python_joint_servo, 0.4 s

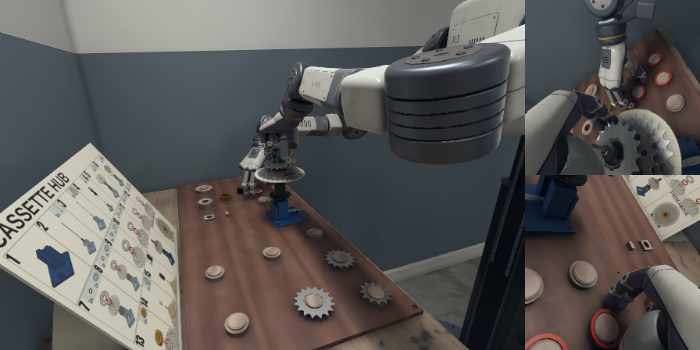R joints 42 24 -36 68 68 -69 -49, 630 -150 849, 0 1 -100, 42 91 1, 54, tips 15 12 124, 24 81 126, 7 82 126, -10 40 66, -22 39 60. L joints 74 34 -81 107 60 -58 21, 536 12 999, 8 1 -100, -60 80 -4, 69, tips 15 -5 125, 23 -88 126, 6 -91 125, -10 -42 56, -22 -42 51. Torso joints 755. Base. Camera 488 693 1210, 13 -93 -34, -99 -13 -5
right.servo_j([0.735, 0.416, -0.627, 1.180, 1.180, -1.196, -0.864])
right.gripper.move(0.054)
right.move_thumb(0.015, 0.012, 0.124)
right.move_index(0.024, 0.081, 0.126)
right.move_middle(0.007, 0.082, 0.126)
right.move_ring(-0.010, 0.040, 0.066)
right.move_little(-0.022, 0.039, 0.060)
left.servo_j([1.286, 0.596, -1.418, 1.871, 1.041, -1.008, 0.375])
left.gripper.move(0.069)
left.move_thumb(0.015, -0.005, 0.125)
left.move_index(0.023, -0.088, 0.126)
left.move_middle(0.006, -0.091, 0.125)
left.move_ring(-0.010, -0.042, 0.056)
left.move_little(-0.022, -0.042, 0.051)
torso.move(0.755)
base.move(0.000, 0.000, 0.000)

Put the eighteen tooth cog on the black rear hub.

right.servo_j([0.735, 0.416, -0.627, 1.178, 1.180, -1.196, -0.864])
right.move_thumb(0.014, 0.013, 0.124)
right.move_middle(0.007, 0.083, 0.126)
right.move_little(-0.021, 0.039, 0.060)
left.servo_j([1.271, 0.599, -1.413, 1.851, 1.077, -0.985, 0.354])
left.gripper.move(0.052)
left.move_thumb(0.016, -0.016, 0.124)
left.move_index(0.023, -0.083, 0.125)
left.move_middle(0.006, -0.085, 0.124)
left.move_ring(-0.011, -0.042, 0.056)
left.move_little(-0.021, -0.041, 0.052)
